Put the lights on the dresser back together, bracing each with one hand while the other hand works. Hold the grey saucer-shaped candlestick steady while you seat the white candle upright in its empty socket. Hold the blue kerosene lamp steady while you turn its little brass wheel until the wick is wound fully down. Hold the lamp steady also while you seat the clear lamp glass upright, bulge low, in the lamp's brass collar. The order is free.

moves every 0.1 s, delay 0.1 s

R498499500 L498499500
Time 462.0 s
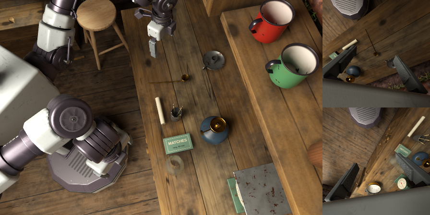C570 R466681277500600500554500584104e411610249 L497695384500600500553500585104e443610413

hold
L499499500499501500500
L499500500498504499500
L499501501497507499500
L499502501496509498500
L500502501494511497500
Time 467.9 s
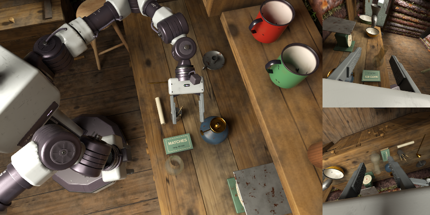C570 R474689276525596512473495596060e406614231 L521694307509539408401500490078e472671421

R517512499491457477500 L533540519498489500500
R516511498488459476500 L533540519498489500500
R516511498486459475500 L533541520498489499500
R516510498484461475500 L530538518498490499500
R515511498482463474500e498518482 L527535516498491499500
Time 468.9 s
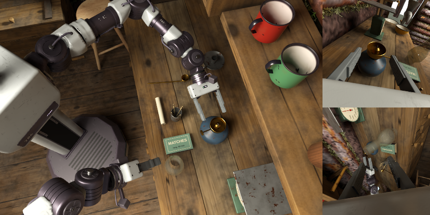C570 R492702276567566534438575479060e402632210 L549728324537534414408500461078e472680421

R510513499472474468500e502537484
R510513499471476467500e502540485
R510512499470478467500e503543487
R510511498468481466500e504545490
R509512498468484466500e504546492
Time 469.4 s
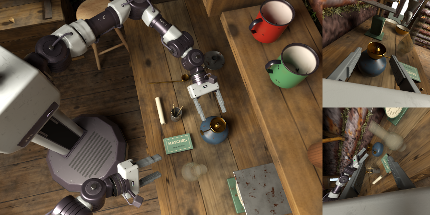C570 R498709276581541542505567426060e403651201 L549728324537534414408500461078e472680421

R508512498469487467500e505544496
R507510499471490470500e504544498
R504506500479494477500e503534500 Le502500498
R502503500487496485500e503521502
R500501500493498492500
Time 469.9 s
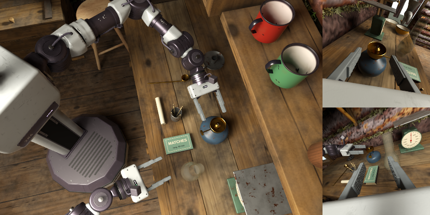C570 R503715275588517545544508411060e404672199 L549728324537534414408500461078e472680421

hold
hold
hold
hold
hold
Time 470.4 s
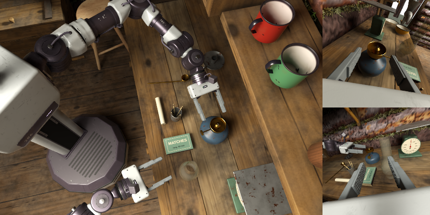C570 R503716275588514546546500411060e405675199 L549728324537534414408500461078e472679421

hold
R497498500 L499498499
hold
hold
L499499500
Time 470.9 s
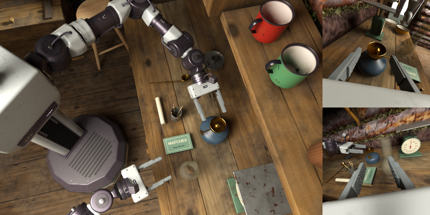C570 R503716275588514546546500411060e404675199 L549728324537534414408500461078e472679420

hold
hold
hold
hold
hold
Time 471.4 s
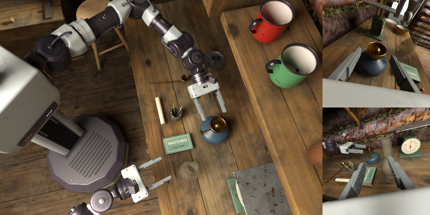C570 R503716275588514546546500411060e404675199 L549728324537534414408500461078e472679420

R502499498
R507499497
R514499494
R520499492
R523499491
R522499491
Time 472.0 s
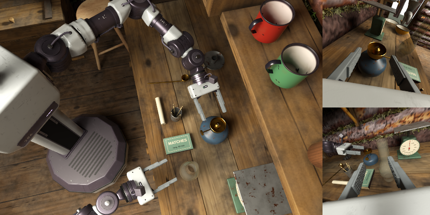C570 R509716273588514546546500411060e407675201 L549728324537534414408500461078e472679420

R516499493
R509499495500500500500
R503499498 L498498500
hold
hold
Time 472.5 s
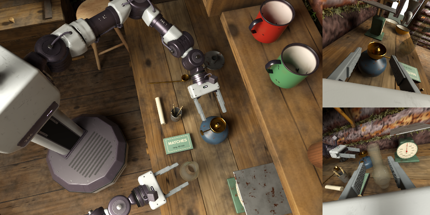C570 R517716270588514546547500412060e410675203 L549728324537534414408500461078e472679420

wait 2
R501499501 L499500497
R505500503 L500502494
R510502506 L502504489
R515503508 L504506485
R517503510e517504516 L504506483
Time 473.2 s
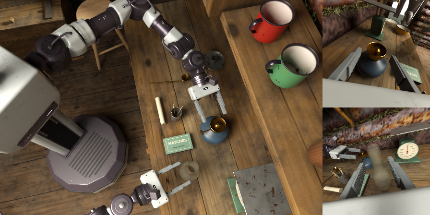C570 R520716271588514546547500411060e412676205 L550729321537534414408500461078e474680419

R517502510e517503517 L504506482
R515501508 L504504485
R511501507 L503503488
R506501504 L501502493
R502499501 L499500496
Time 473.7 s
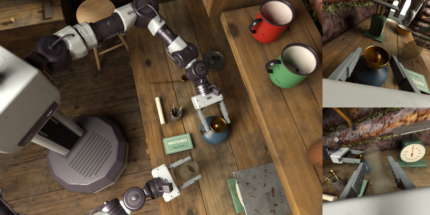C570 R529718276588514546547500412060e419678213 L553732313537534414408500461078e479683412

R500499500
hold
L499499500
R498499500500500500471 L499499500500500500477
hold
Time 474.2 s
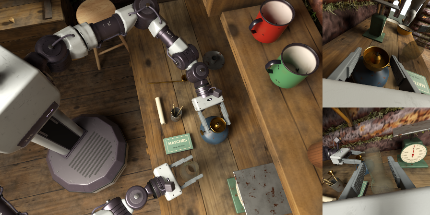C570 R530718277588514546547500412060e419678213 L553733312537534414408500461078e479683412

hold
hold
hold
hold
hold
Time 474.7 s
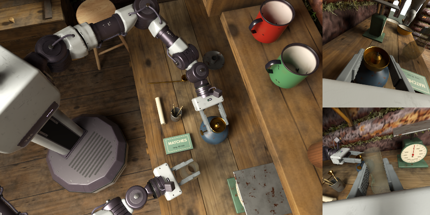C570 R530718277588514546547500412036e419678213 L553733312537534414408500461062e479683412

R498499500500500500494 L498499500500500500491
R498498500
R499495500
R499491501
R499483505
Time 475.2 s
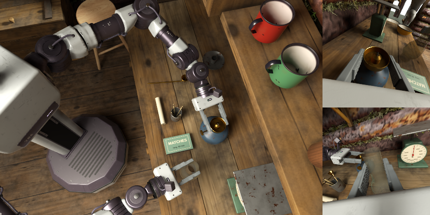C570 R530717277588514546547500412036e419678213 L553733312537534414408500461061e479683412

R499476511501500500500
R499472519503500501500
R500470526503500502500
R505471529503500502500
R510471529504500502500e515485520
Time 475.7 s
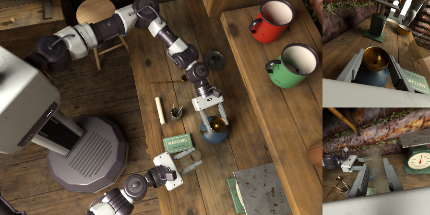C570 R530705286587514547546504412036e421670215 L553733312537534414408500461061e479684412

R516473530504500502500e518487526 L499500499
R520475529504500501500e519489530
R523477529504500502500e519493532
R525477527504500502500 L499500500
R527480524504500502500
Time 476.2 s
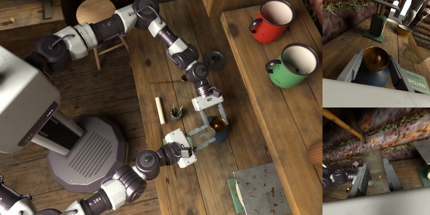C570 R541691302587514548547512412036e429663228 L553733312537534414408500461061e479684412

R529484522504500502500
R532488519503501501500
R532492516503501501500
R525499511503500501500
R516504506502500501500
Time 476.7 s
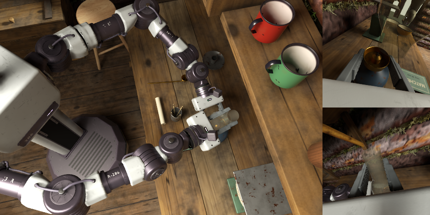C570 R557685313586514549546520413036e438665249 L553733312537534414408500461061e479684412

R507510502
R501511500 L499500499
R498510499
R498506500
R498503500
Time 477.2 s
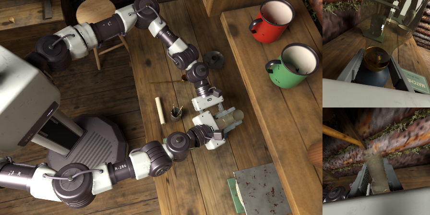C570 R561690314586514549546521414036e440671256 L553733312537534413408500461061e479684412

hold
R497499499
hold
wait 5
R497499499
hold
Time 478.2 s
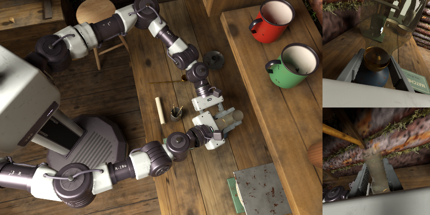C570 R561691314586514549546521413036e440671257 L553733312537534413408500461061e479684412

hold
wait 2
R497499499
R497500499
R497501498
R497503498
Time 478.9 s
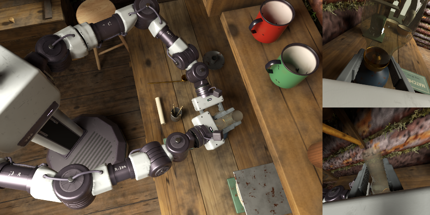C570 R561691314586514549546521414036e439671256 L553733312537534413408500461061e479684412

R497503498
R498502497
R499501497
R499501497
R498500498
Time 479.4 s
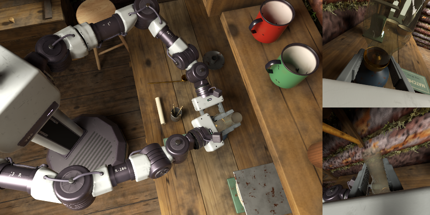C570 R561693313586514549546521414036e439672255 L553733312537534414408500461061e479684412

R498500499499500499500
R497499500498500498500
R496500502497501498500
R496500503496501498500
R496501504496500498500
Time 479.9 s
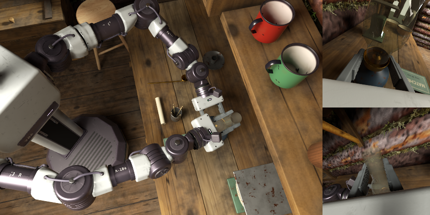C570 R560693313587513548546518413036e439673255 L553733312537534414408500461061e479684412

R496500504496499498500
R496500504496500498500
R496500503497500498500
R495501504497500498500
R495501504497500498500
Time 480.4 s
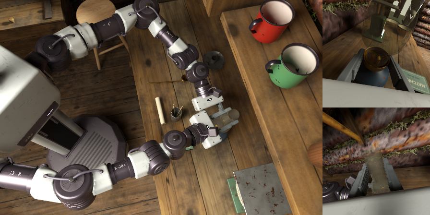C570 R559694316587514547546510412036e439672255 L553733312537534414408500461061e479684412

R496500504497500499500
R496500505497500499500
R495501505497500498500
R495501504497500498500
R496501503498500499500
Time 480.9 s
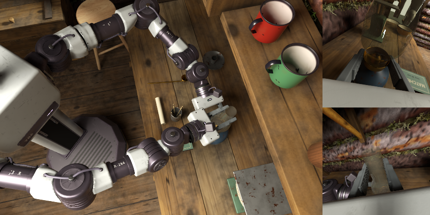C570 R558695318588514546546504411036e439671256 L553733312537534414408500461061e479684412

R497501503498499499500
R497503503
R497503501
R497502501500500500500
R497501500
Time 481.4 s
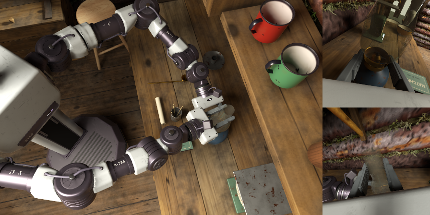C570 R557697319588514546547500412036e440671256 L553733312537534414408500461061e479684412

R498501500
hold
hold
hold
R498499500
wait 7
R498499499500500500524
hold
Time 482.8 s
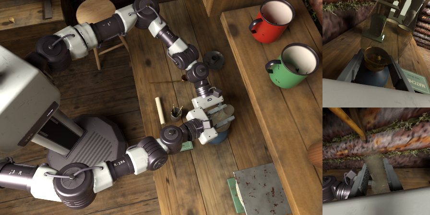C570 R557697319588514546547500412036e440672256 L553733312537534414408500461061e479684412

hold
hold
hold
hold
R497499499
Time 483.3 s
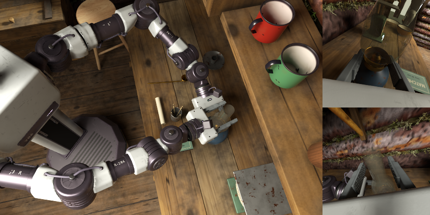C570 R557697319588514546547500412060e440671256 L553733312537534414408500461061e479684412

R494499498
R488499495
R480498491
R474498487501500500473
R472502487503500502500
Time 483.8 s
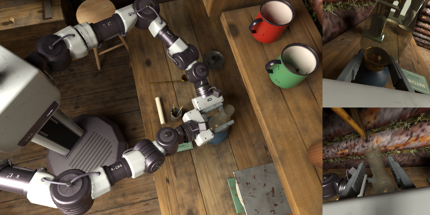C570 R553697317588514546547500412060e438669250 L553733312537534413408500461061e479684412

R472510488505500504500
R474522491509500507500
R477533493513500510500
R481540495515501511500
R483543496516501512500e496532493
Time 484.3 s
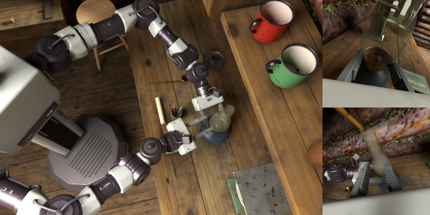C570 R540706312586517548545516412033e433673236 L553733312537534414408500461061e479684412

R485546497516501513500
R487545497515501513500
R489542498514502512500
R490536499512502510500
R493526499509501507500
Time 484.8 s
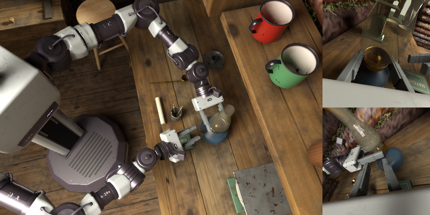C570 R533729310583523551535549420033e430690232 L553733312537534414408500461061e479684412

R495516498506501505500
R497507499
hold
R499499500
hold
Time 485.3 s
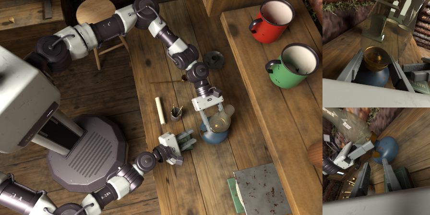C570 R531738310582525552530559425033e428696232 L553733312537534414408500461061e479684412

hold
hold
hold
R500499500
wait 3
R502499500
R507499501500499500500
R512499503
